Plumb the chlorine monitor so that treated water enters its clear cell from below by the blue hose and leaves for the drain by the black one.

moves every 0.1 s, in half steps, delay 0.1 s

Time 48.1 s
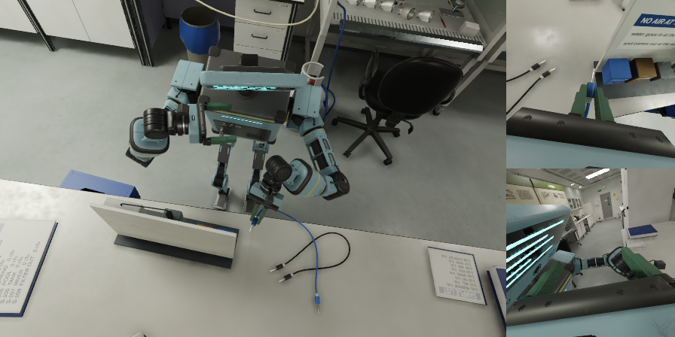C558 R504663387598508517516503401110e420726399 L525740340474579445410501544016e605737378

L428556543503474501500e444462477
L427560528503474501500e433462478
L435556517501476502500e433464482
L449546510501480502500e441482490
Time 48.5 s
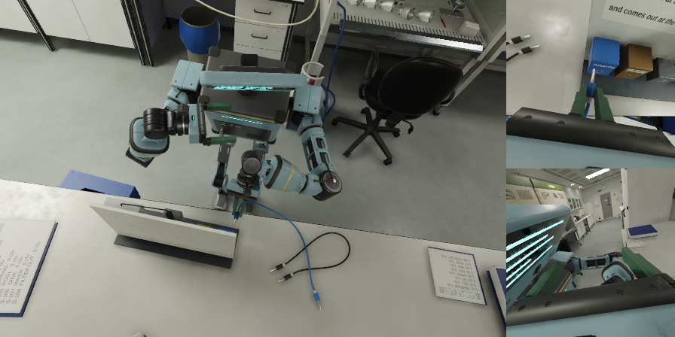C558 R504663387598508517516503401110e420726399 L509752349485579441403500525016e594729373

L471526505500488500500
L492508502500496500500
hold
hold
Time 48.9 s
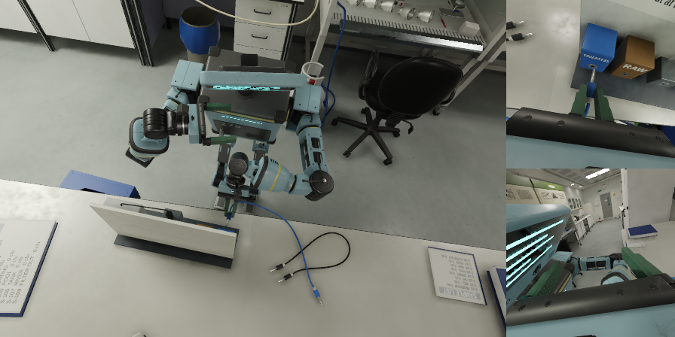C558 R504663387598508517516503401110e420726399 L504757350489579440402500517016e585727372

hold
hold
hold
L501514497
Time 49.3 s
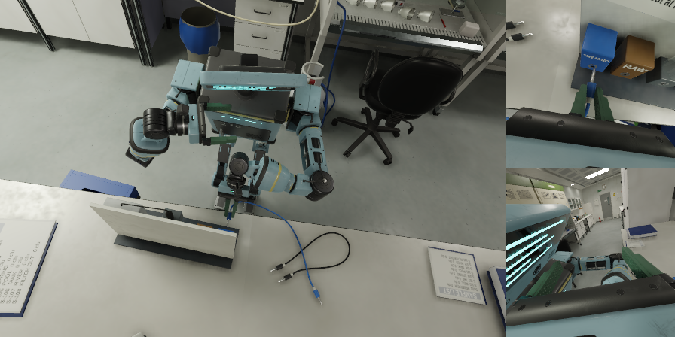C558 R504663387598508517516503401110e420726399 L504757350489579440402500518016e586727372

L501530493
L502534490
L501528488500502500500
L501516488
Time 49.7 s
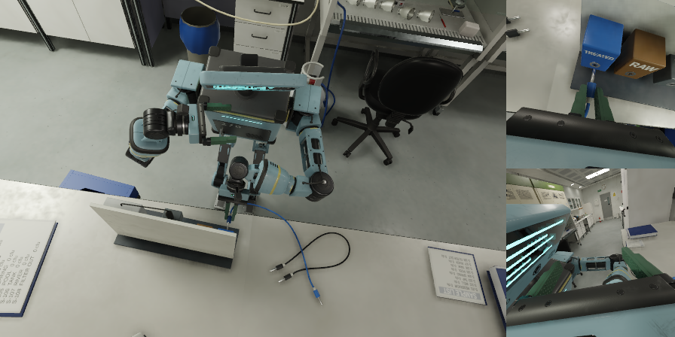C558 R504663387598508517516503401110e420726399 L505763349489580440402500518016e586730372

L498504487
L498500487
L498500487
L497500486
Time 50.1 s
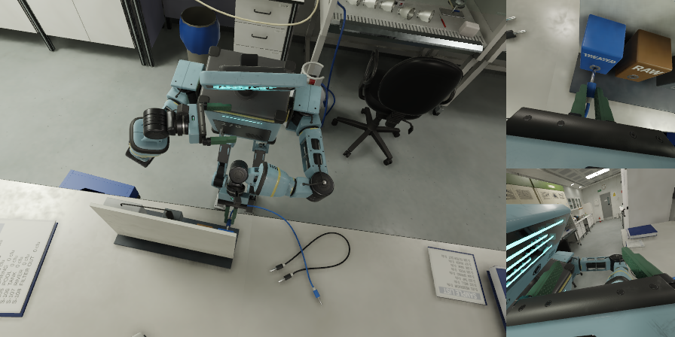C558 R504663387598508517516503401110e420726399 L504764346489580440402500519016e587731373

L496498488
L500498491
hold
hold
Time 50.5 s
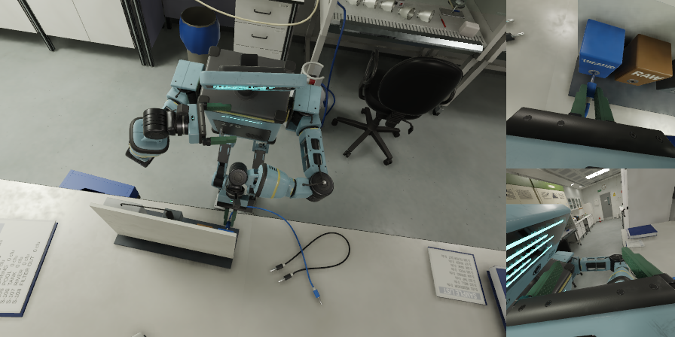C558 R504663387598508517516503401110e420726399 L504764344489580441402500519016e587731373

hold
L500498491
L498498483
L496500479
L495500473
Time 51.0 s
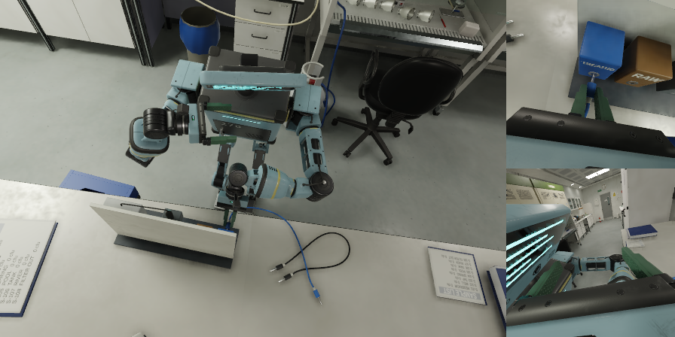C558 R504663387598508517516503401110e420726399 L504764343489580441402500519016e586731373

L495498469
L496498470
L495498469
L494496467
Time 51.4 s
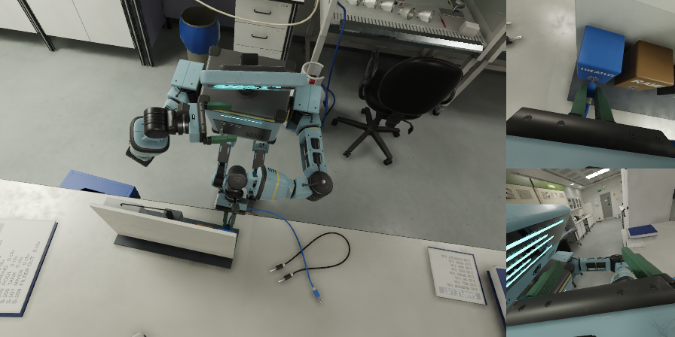C558 R504663388598508517516503401110e420726400 L503764341489581442402500519016e586731372

L495496473
hold
L500496491
L502496499
